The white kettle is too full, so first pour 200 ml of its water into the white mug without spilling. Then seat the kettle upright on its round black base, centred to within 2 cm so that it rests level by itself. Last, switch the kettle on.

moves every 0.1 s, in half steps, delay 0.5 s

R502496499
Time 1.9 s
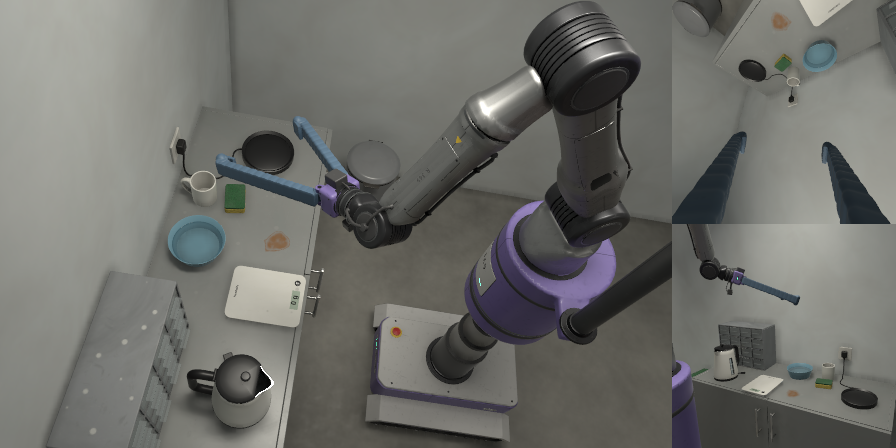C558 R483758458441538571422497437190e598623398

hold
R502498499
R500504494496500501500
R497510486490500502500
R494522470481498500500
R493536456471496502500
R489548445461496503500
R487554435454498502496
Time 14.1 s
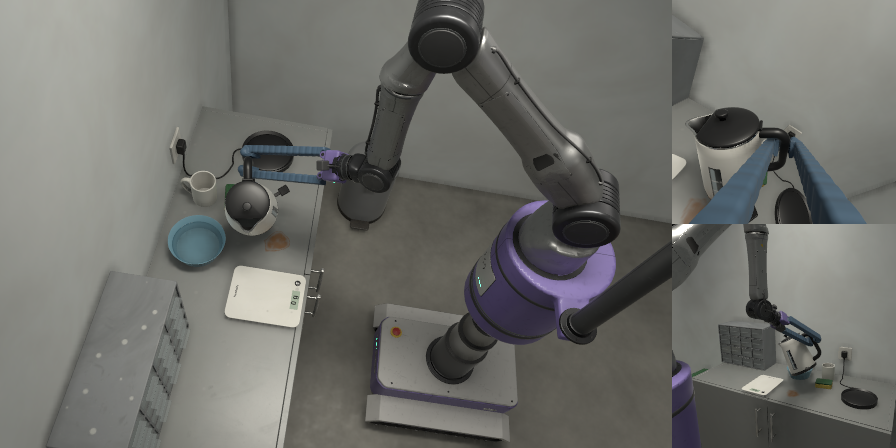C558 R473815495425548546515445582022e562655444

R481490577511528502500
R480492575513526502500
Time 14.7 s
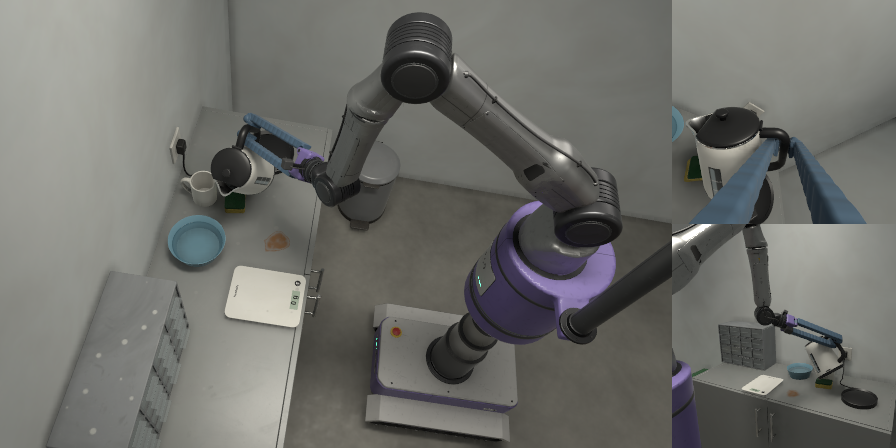C558 R471815522449538577537429560022e550670437

R491488522503506503500
hold
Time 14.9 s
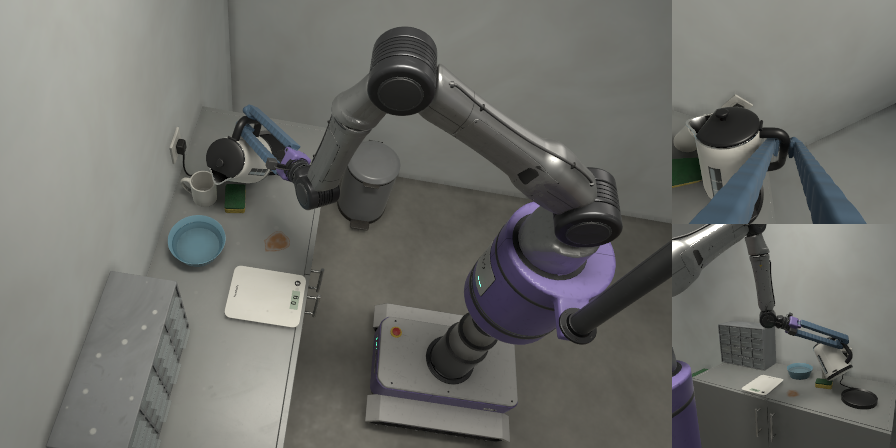C558 R469816532461532586542423548022e545678436

hold
R499486496
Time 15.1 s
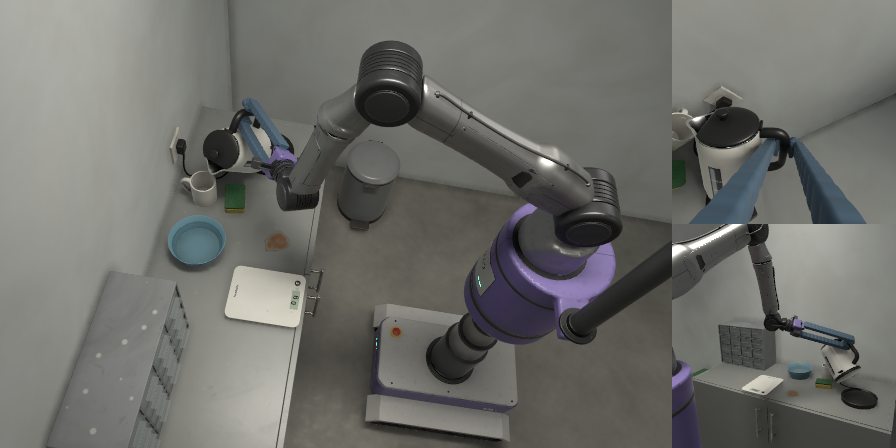C558 R468816538469528591545420540022e542685437

R502490499
R496490495503500503500
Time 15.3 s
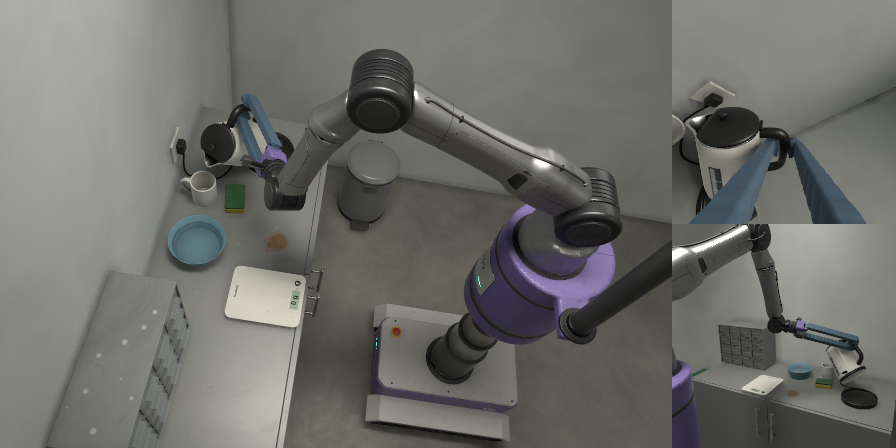C558 R467817541472526592546419537022e540689437

R492490488505500502500
R489490481511498494500
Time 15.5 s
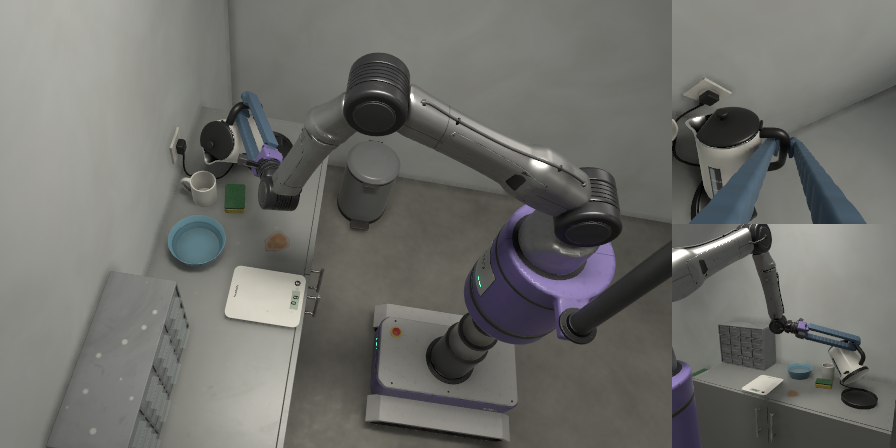C558 R467816541472526592546420537022e541688438

R485488476514498485500
R484490472515496484500
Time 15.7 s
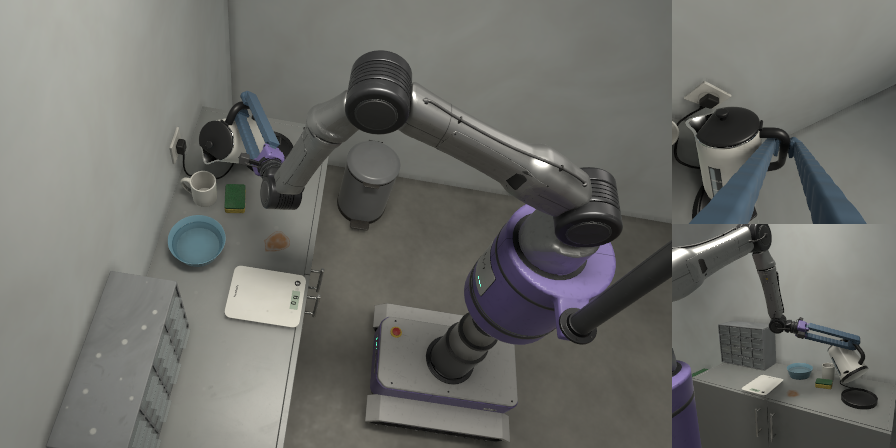C558 R467816541471527592546420538022e541688438

R484490474516494486500
R485492476515494488500
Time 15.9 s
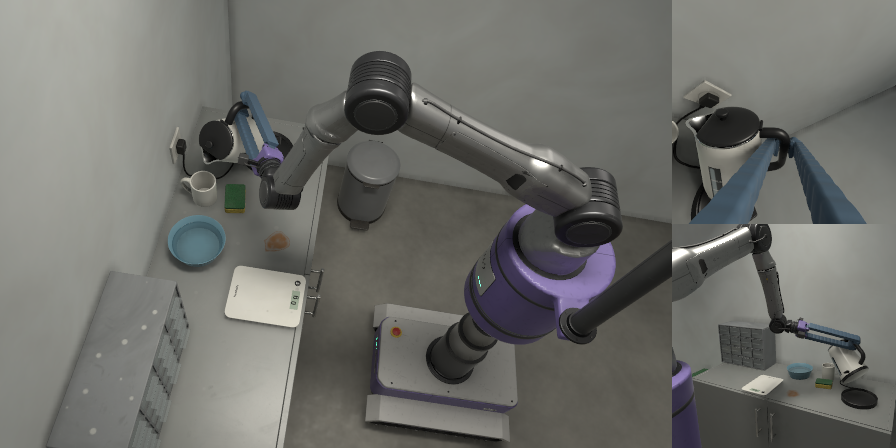C558 R466816541471524593547419536022e539691437

R484492474514496491500
R487494477512500492500
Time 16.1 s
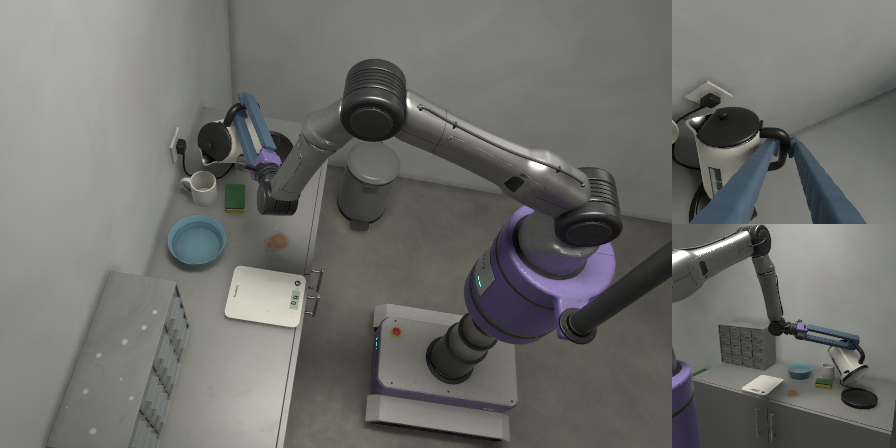C558 R465816539472521594543415532022e537695434

R492490484511498494500
R496488489507496495500
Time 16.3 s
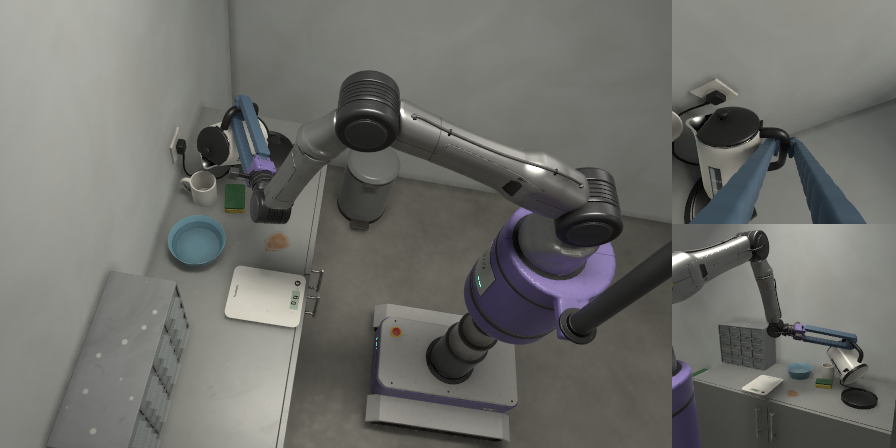C558 R463816536473517595536411526022e535700431

R498486490505498496500
R496484489507500495500
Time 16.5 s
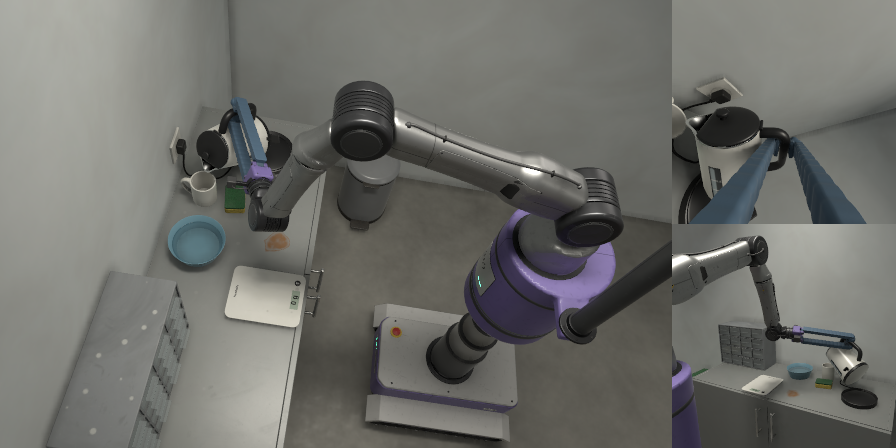C558 R460816534472512595532408521022e534704429

R493486488507500495500
R494488489508498497500
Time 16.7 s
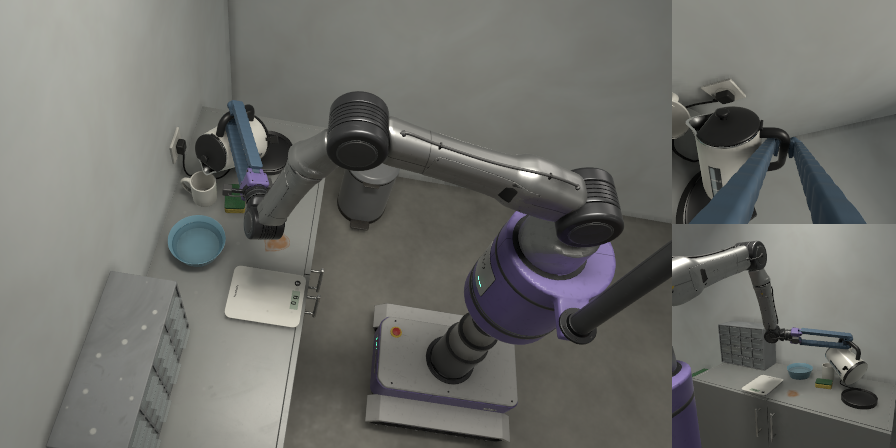C558 R459817531473509596529406517022e533708427

R499484492509500495500
R497484491509500495500
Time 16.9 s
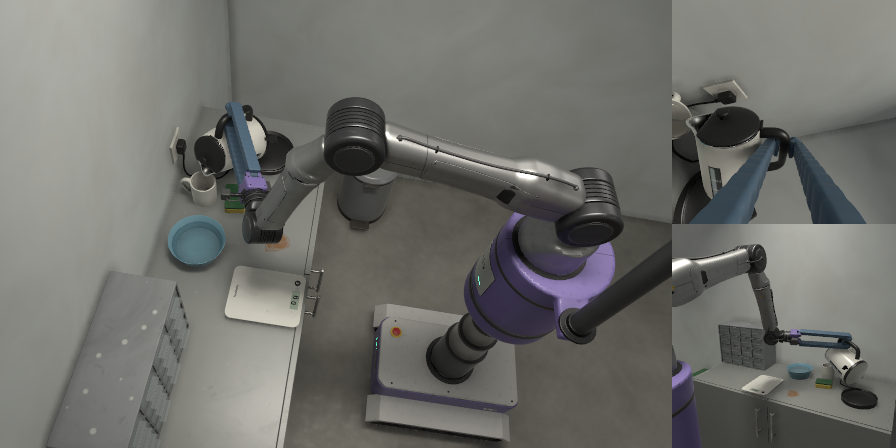C558 R458816530471507595528405516022e533709427

R496486489507500495500
R497486491508498497500
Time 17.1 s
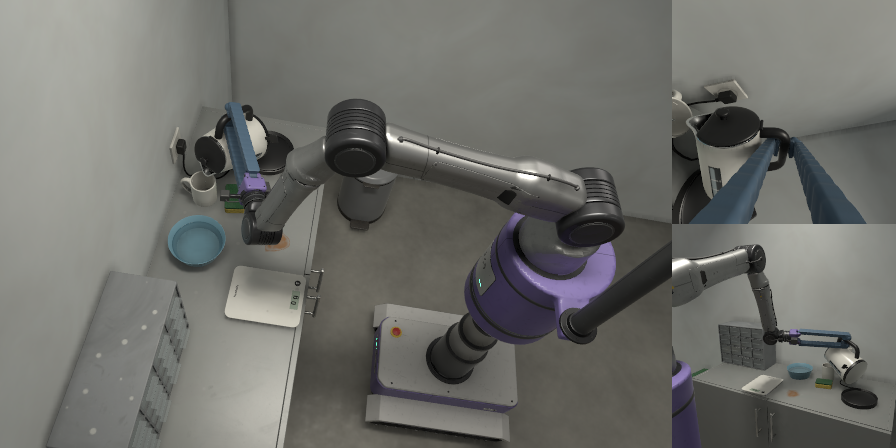C558 R457815529472506596526404513022e532711425

R497484491509498495500
R497484491508500493500
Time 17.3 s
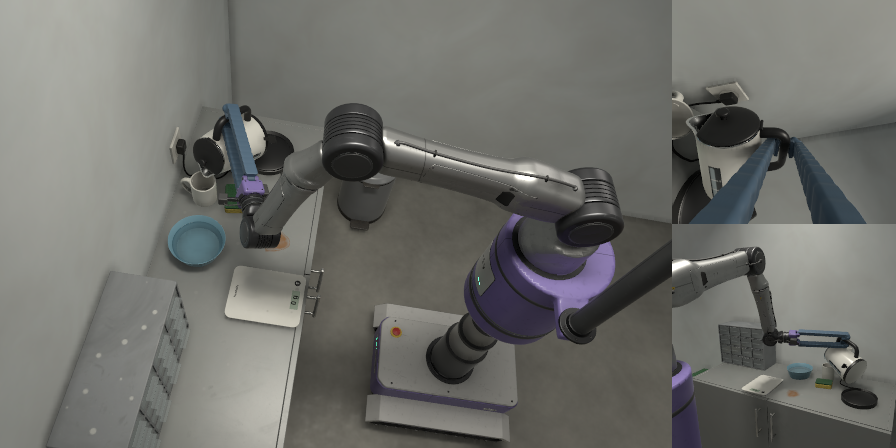C558 R456815528472503596524403510022e532712425

R496484489508502493500
R495484487508498497500
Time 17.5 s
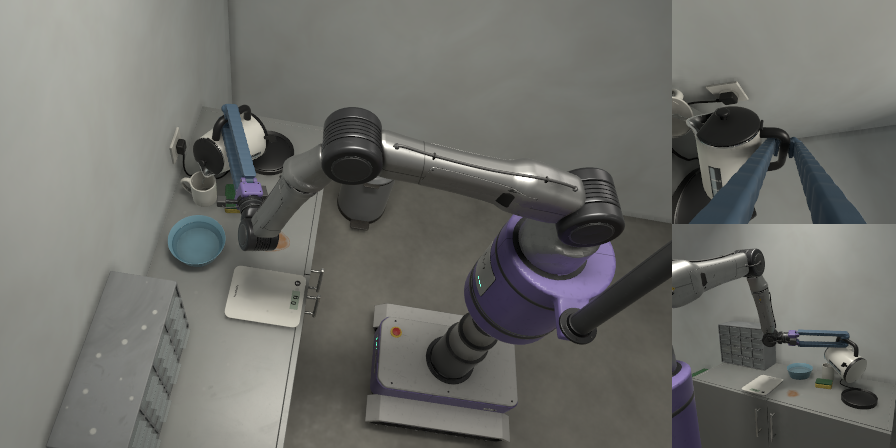C558 R456814527473502596523403508022e531714424

R496486489509496497500
R500486494
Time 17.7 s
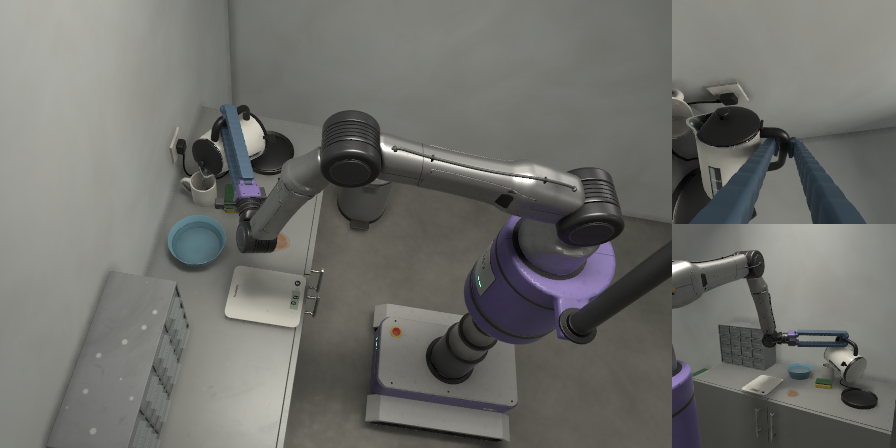C558 R455814526472500596522403506022e531716423

R501488497504502494500
hold
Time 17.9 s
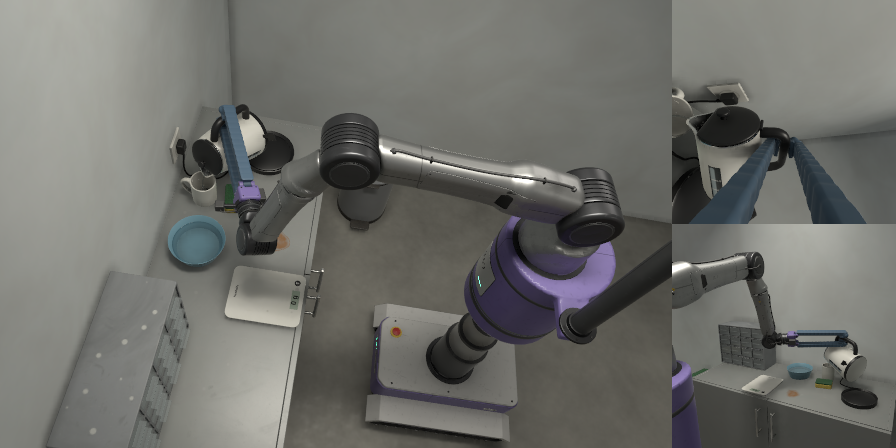C558 R454813525473498596519402503022e531717422

hold
R504492499504498501500
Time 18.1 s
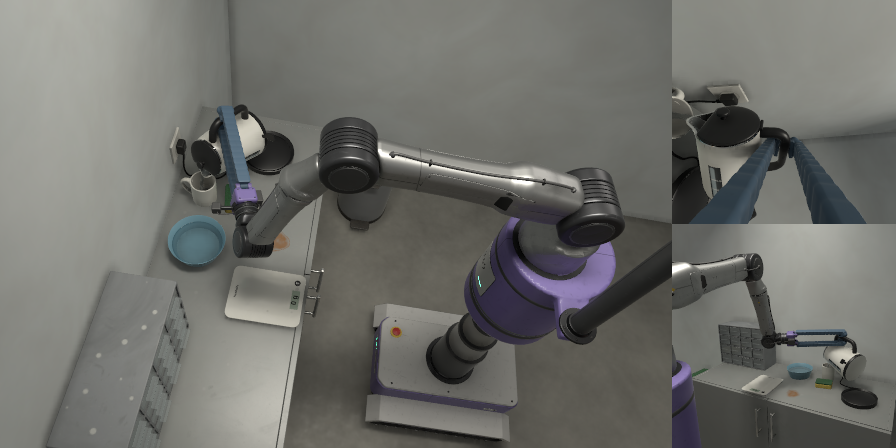C558 R453812524471496596519402501022e530718422

hold
R504492499503502497500
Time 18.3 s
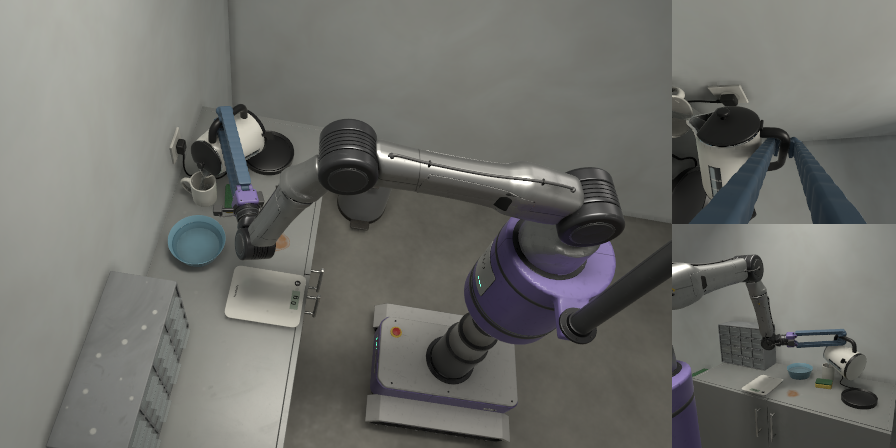C558 R453812523472495596518402500022e530719421

hold
hold
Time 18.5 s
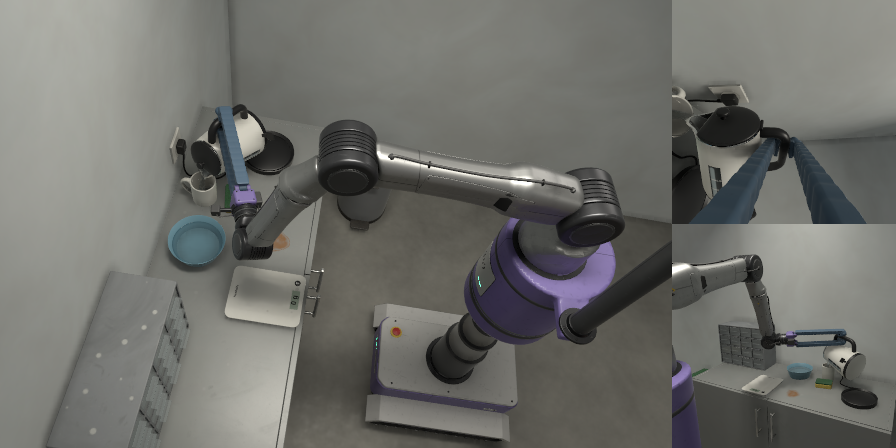C558 R453812524472496596517401500022e530718421

hold
R503490501
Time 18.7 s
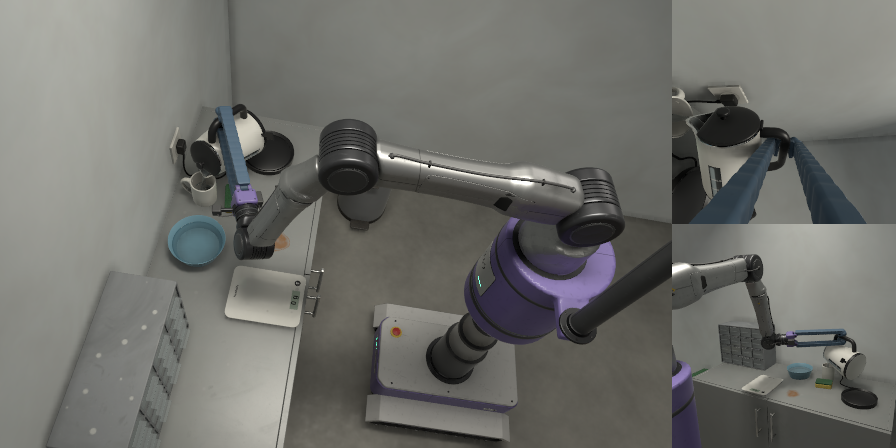C558 R453812523472495596518402500022e530719421

R503490501504500499500
hold
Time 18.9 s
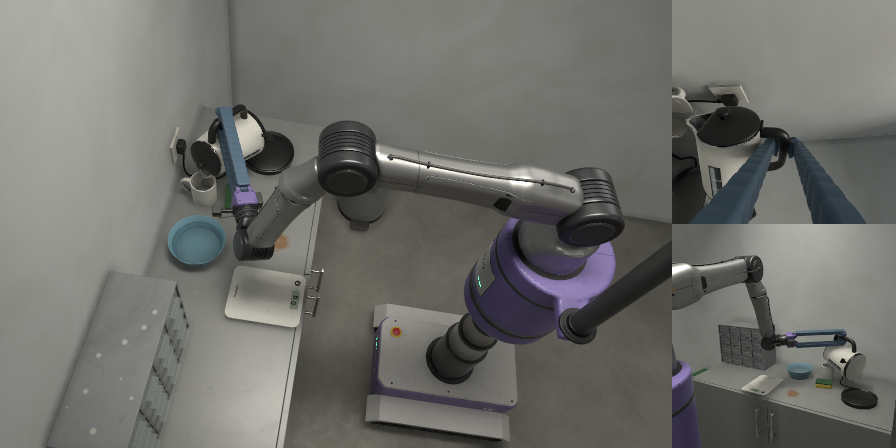C558 R453812523473495596517401500022e530719421

hold
R504490499
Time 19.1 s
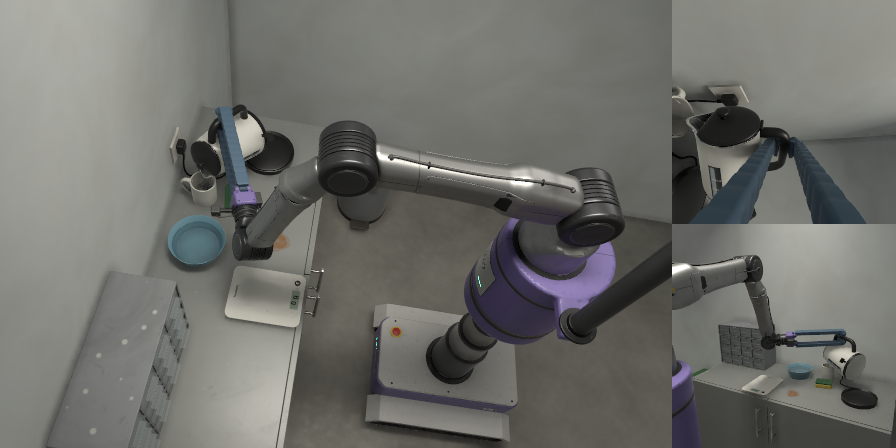C558 R453812523472495596517401500022e530719421

hold
hold
